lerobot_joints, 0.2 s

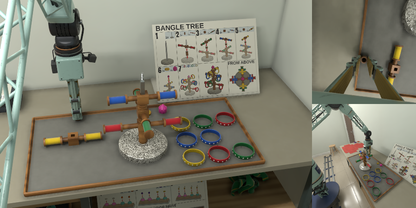R joints 8 54 86 0 39 81, 909 -131 842, 0 0 -100, -100 -1 0, 28. Torso joints 144. Camera -222 -197 1642, 80 -16 -57, -19 -98 1
{"j1.pos": 8.4, "j2.pos": 54.3, "j3.pos": 86.2, "j4.pos": -0.1, "j5.pos": 39.3, "j6.pos": 81.2, "grip.pos": 16, "t1.pos": 144.4}

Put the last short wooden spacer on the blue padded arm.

{"j1.pos": 8.5, "j2.pos": 53.6, "j3.pos": 86.3, "j4.pos": -0.1, "j5.pos": 39.9, "j6.pos": 81.1, "grip.pos": 11, "t1.pos": 144.5}
